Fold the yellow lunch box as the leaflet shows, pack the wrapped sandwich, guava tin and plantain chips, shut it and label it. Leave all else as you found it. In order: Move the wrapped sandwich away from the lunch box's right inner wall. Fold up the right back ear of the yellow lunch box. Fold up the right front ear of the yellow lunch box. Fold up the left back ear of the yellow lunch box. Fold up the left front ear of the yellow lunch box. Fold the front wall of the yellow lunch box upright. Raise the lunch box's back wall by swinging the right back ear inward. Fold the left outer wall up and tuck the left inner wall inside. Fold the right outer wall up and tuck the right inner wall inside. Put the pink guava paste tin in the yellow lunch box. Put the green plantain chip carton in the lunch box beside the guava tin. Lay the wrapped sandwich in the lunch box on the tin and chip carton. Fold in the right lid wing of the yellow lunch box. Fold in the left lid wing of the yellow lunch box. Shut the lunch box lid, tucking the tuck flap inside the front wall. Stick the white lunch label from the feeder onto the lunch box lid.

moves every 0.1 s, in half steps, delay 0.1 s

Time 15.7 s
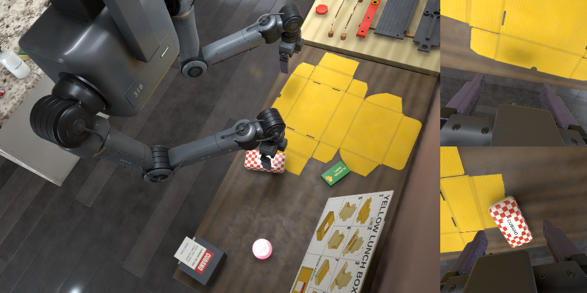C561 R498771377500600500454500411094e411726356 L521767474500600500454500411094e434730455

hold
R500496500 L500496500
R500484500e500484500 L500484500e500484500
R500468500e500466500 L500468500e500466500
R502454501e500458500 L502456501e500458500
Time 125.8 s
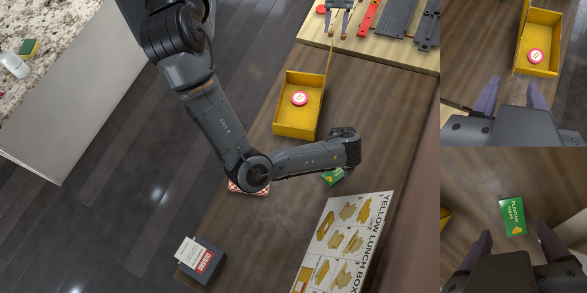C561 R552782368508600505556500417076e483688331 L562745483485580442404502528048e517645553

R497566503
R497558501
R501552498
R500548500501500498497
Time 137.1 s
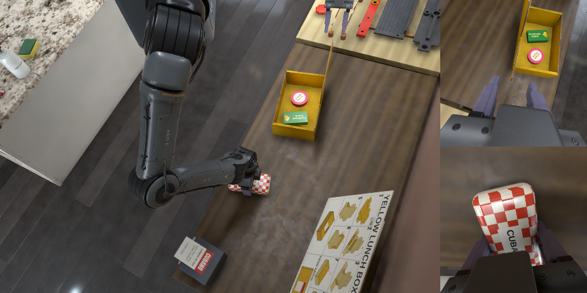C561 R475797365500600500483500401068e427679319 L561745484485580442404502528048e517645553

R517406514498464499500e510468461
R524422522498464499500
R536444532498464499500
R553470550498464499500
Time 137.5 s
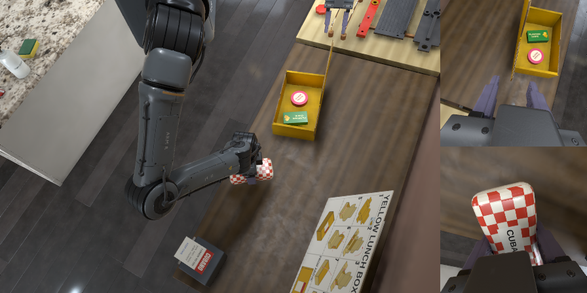C561 R479778368501600498511498401067e430676315 L561745483485580442404502528048e517645553

R565490560498466499500
R571498566498466499500
R571500566496464499500
R571500566497464497500
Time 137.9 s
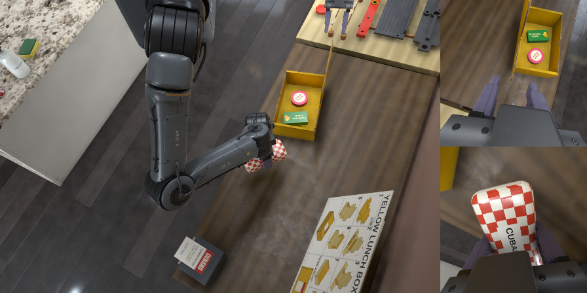C561 R493776382503600497537496407067e440689327 L562745483485580442404502528048e517645553

R571500566498466499500
R564500570498466499500
R555500578498464499500
R548502582498464499500
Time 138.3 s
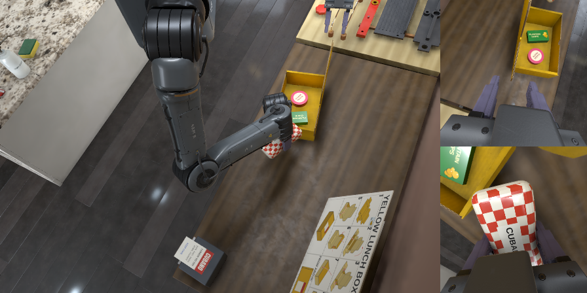C561 R508776398505600496561493421067e454698341 L562745483485580442404502528048e517645553

R542502587499464497500
R539502588499466497500
R538502587498466499500
R537500589498464499500
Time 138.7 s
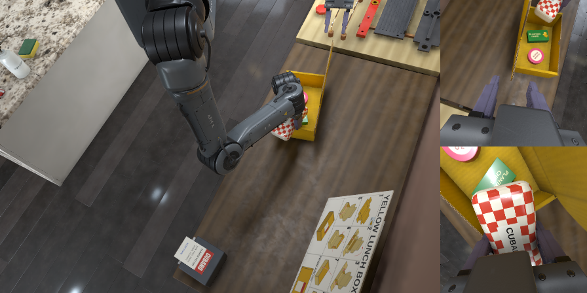C561 R517777417507600496580492441067e468701354 L561745483485580442404502528048e517645553

R539500590498464499500
R539502588499464497500
R537502583499468497500
R522500551498480499500
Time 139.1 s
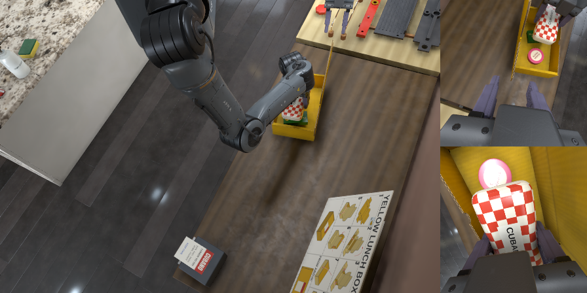C561 R526777439510599496594489468067e483699369 L562745483485580442404502528048e517645553

hold
hold
hold
hold
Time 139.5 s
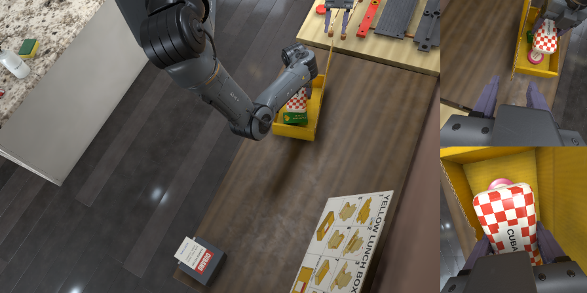C561 R527777441510599496595490470067e485699371 L561745483485580442404502528048e517645553

R501532503
R501566503
R504572501
R502562501
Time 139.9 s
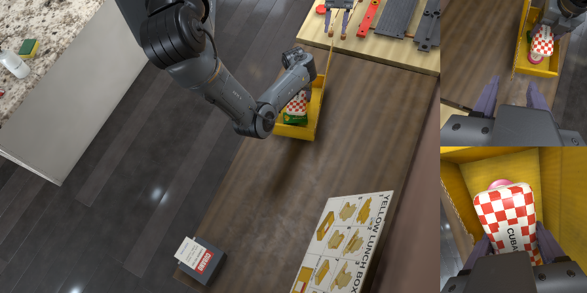C561 R527787441510599496595490470067e489697372 L562745483485580442404502528048e517645553

R500548500
R501536498501498498516
R500518500
hold
